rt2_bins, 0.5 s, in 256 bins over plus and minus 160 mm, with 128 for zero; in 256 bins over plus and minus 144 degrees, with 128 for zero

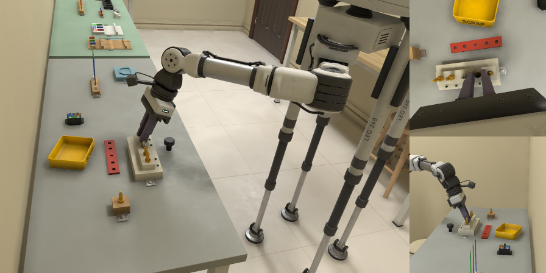R 815 -167 64, 37 -10 -92, -29 -96 -1, 17. Camera 1245 510 590, -59 -60 -54, -76 64 11

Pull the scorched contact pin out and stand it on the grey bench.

0 128 128 128 128 128 128 255
